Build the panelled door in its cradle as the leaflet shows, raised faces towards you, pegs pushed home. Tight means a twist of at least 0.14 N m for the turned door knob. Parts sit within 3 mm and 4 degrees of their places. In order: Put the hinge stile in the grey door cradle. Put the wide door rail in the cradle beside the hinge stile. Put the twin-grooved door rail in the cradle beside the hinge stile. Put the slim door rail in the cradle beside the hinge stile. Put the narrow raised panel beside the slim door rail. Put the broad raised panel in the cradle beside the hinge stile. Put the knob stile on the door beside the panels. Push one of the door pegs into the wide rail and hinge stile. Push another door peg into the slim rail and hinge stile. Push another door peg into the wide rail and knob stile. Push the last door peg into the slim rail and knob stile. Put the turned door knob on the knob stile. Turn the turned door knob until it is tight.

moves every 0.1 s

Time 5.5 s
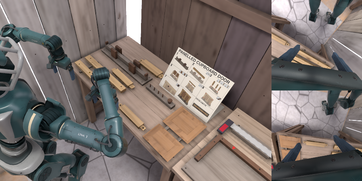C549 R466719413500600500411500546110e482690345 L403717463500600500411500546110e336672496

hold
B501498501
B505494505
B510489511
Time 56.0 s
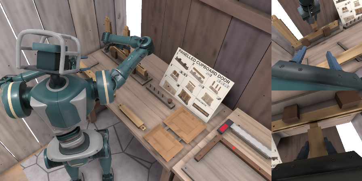C549 R487742563556568547436499577048e516689494 L424749526581532550527556421067e311743469

R500500500
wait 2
R500501500501499500500
R499502500
hold
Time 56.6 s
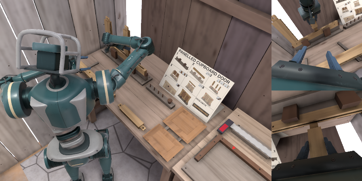C549 R487743563555568548435499576048e516689494 L424749526581532550527556421067e311743469

hold
hold
R500500499
R500503499
R500505500
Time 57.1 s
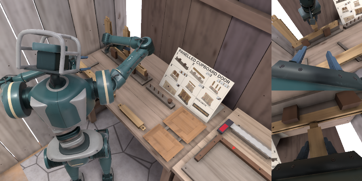C549 R487744563555568548436499576048e516689494 L424749526581532550527556421067e311743469

R500505500
R500505500
R500505500
R500506499
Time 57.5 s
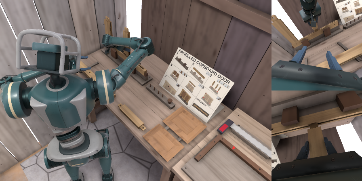C549 R487746563556568548436499576048e516690495 L424749526581532550527556421067e311743469

R500505499
R500505499
R499505500
R499505500
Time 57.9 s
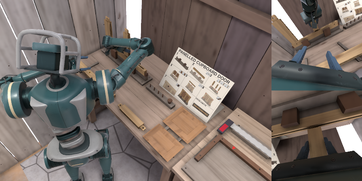C549 R487748563556568548436499576048e516691495 L424749526581532550527556421067e311743469

R500505500
R500505499
R500505499
R499505500
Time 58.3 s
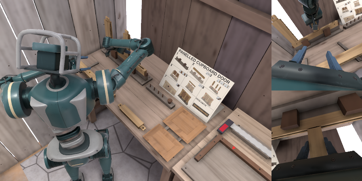C549 R487750563556568548436498576048e516692495 L424749526581532550527556421067e311743469

R500505500
R500505500
R500506499
R500508499
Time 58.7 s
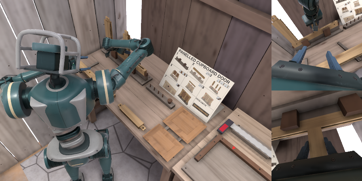C549 R487751563556567549436499576048e515692496 L424749526581532550527556421067e311743469

R500510499
R501511499
R500501501500500500500
hold
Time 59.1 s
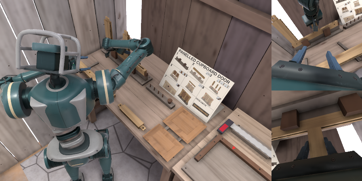C549 R487751563557566549436499577048e515692496 L424749526581532550527556421067e311743469

hold
hold
hold
R500500500
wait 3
R500500500500500500525
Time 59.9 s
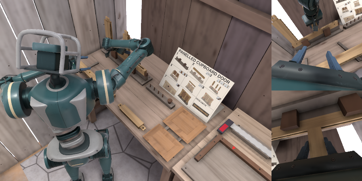C549 R487751563557567549436499577048e515692496 L424749526581532550527556421067e311743469

hold
hold
hold
hold
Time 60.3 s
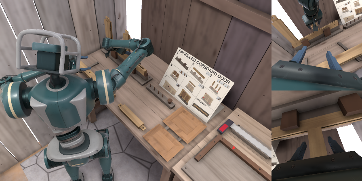C549 R487751563557567549436499577073e515692496 L424749526581532550527556421067e311743469

hold
hold
R497500498
R493499495
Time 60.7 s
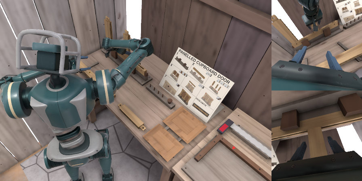C549 R487751563557567549436499577073e515692496 L424749526581532550527556421067e311743469

R485495487499500501500
R477490480
R472487476499500501500
R471487476
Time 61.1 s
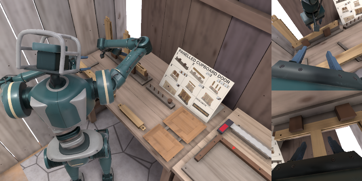C549 R478748555556568548435499576073e512690498 L424749526581532550527556421067e311743469

R476489480
R483492485
R491496492
hold
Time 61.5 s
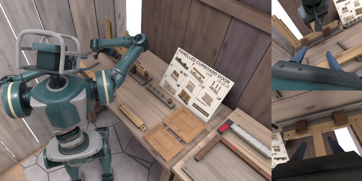C549 R470744549555568548435499576073e508688499 L424749526581532550527556421067e311743469

hold
hold
B500500498
B498499493
B496497484
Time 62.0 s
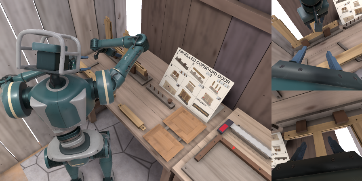C549 R471744548556568547436499577073e509688499 L425749526581532549526556421067e312743470

B493495475
B491494466
B489492458
B487491450
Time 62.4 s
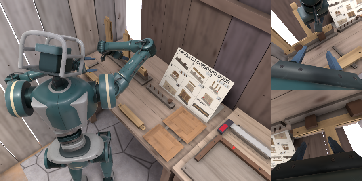C549 R484744541559568543442499582073e520688486 L436749522584532543520556419067e321743476

B485490443
B483489436
B481488431
B480487426
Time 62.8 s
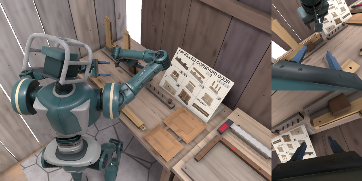C549 R514744517567568530460499592073e537688459 L464749508591532525503556417067e340743486

B479487422
B479487419
B478486417
B478486416
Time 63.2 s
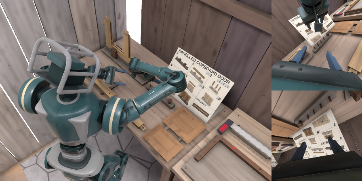C549 R543744482572568514482499598073e552688421 L492749486595532503484556419067e366743493

B477486416
B478486418
B478486420
B479487422
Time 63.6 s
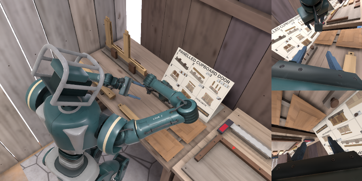C549 R563744440573568496507499600073e557688379 L514749456593532480464556425067e394743494

B480488426
B482488431
B484489437
B485490443
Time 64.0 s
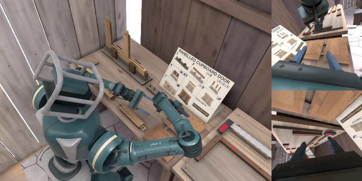C549 R572744402571568481527499596073e553688343 L527749428586532461450556434067e417743489

B487491450
B489492458
B491494467
B494496475
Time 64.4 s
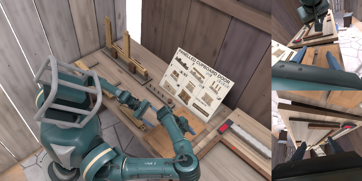C549 R573744377568568472539499592073e546688321 L532749409581532450442556441067e431743484

B496497484
hold
hold
hold
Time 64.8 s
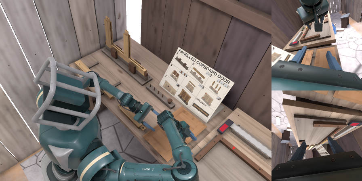C549 R573744372567568470542499591073e545688317 L533749404579532448440556443067e434743483

hold
hold
L499503505500498503500
L497507512500497506500
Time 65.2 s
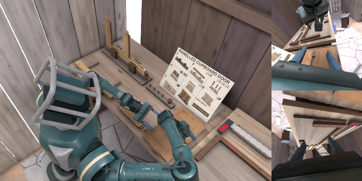C549 R573744372567568470542499591073e545688317 L533750405579533449440555442067e434743483

L492512522499495512500
L487518531499493517500
L481523536499493521500
L474525536499494523500
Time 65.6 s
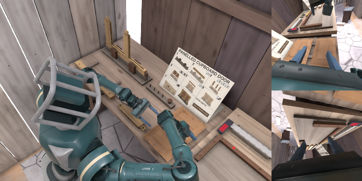C549 R573744372567568470542499591073e545688317 L528757417574550455434539436067e428738488

L467525535499496524500
L461524532498499524500
L458522529497501523500e473484512
L459520524497503521500
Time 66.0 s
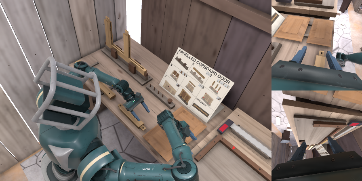C549 R573744372567568470542499591073e545688317 L512767431554571455427513433067e417732493

L468514517497503515500
L478509510498502510500
L489504505
L497502501500501502500
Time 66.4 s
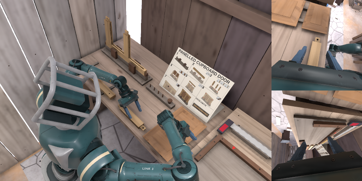C549 R573744372567568470542499591073e545688317 L502771436541577452424500435067e411730495

L500501500
hold
hold
L500506500
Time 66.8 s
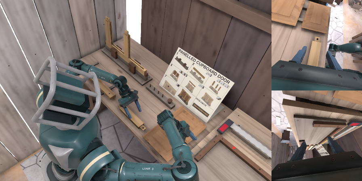C549 R573744372567568470542499591073e545688317 L502772436540578451424499435067e412730495

L500513500
L500521500
L501525501
L501527501
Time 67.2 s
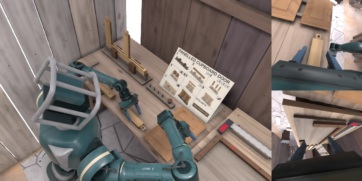C549 R573744372567568470542499591073e545688317 L502779436540578451424499436067e411733494

L500525501
L500519500500499500500
L500511500
L500504500
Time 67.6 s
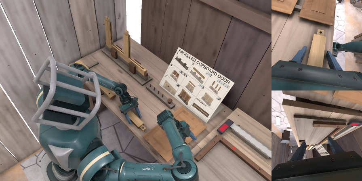C549 R573744372567568470542499591073e545688317 L502787436540578452424499435067e411737492

hold
hold
L500500500501500500466
hold
hold
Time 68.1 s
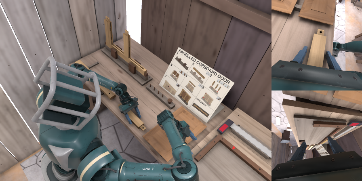C549 R573744372567568470542499591073e545688317 L502788436541578452424500435063e411737492

hold
hold
hold
hold
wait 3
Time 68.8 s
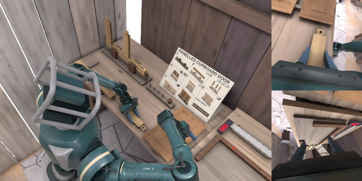C549 R573744372567568470542499591073e545688317 L502788436541578452424500435044e411737492

L500495500
L500489501
L500479503502501499500
L500470506504503499500
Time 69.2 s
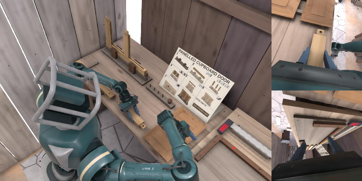C549 R573744372567568470542499591073e545688317 L502781437541579453423502436044e411735493

L499465512507506500500
L499463516510508500500e505475506
L500462521514510499500e505472506
L500461525517512499500
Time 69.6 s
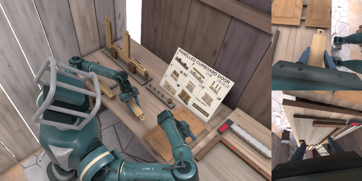C549 R573744372567568470542499591073e545688317 L502768443537584461417511445044e413725496

L500460530519513499500
L500460532521514498500
L500459533521515498500
L500459534522515498500
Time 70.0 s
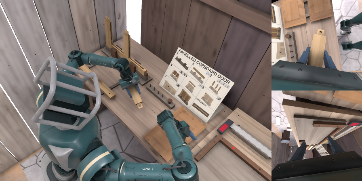C549 R573744372567568470542499591073e545688317 L502749458533593482408527472044e415714496

L500459534522515498500
L501459534522515498500
L502461534521515499500
L502464535521514499500
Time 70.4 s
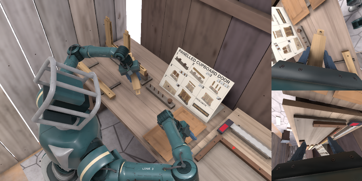C549 R573744372567568470542499591073e545688317 L502732473534594505406534503044e416704496

L503470537522514498500
L505478539522515498500
L507489542522515498500
L509499546522515498500e488500502
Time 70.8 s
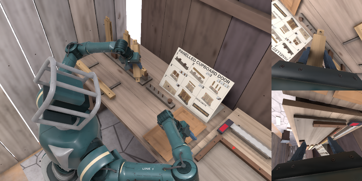C549 R573744372567568470542499591073e545688317 L505725490540588526411530534044e415699496

L511510549522515498500e486506503
L512518551521515497500e487510503
L513522552521515497500
L513522551522515498500
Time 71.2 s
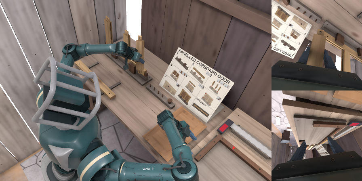C549 R573744372567568470542499591073e545688317 L510732512550576542422518560044e409703497

L512521548521514498500
L512519544519513498500
L509514533514510498500
L505510521509507498500
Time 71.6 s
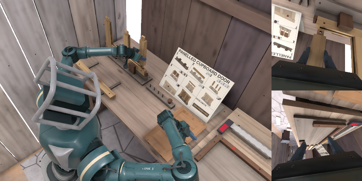C549 R573744372567568470542499591073e545688317 L514739528559563550434503575044e407708497

L503504509505503499500
L501501503
hold
hold
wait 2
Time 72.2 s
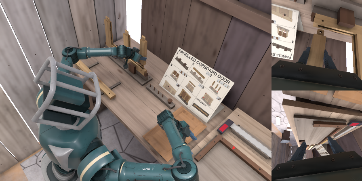C549 R573744372567568470542499591073e545688317 L515740530560562551435501576044e406709498

hold
L500502499
L500505499500501499500
L500506500
L500505500
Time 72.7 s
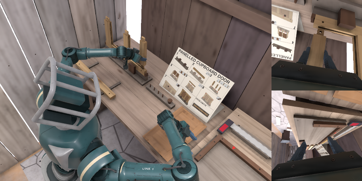C549 R573744372567568470542499591073e545688317 L515741529561561550436502577044e406710498

L500503500
hold
hold
hold
L500501500501499501500
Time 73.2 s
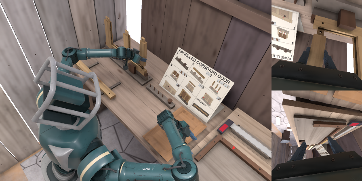C549 R573744372567568470542499591073e545688317 L515742529561561550436502577044e406710498

L500502500
hold
hold
hold
L500501500
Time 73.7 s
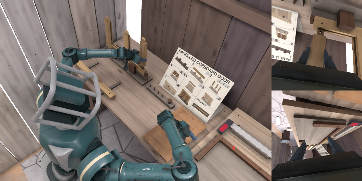C549 R573744372567568470542499591073e545688317 L515743529560562551435500576044e407711498

L500503500
L500504500
L500505500
L500505500
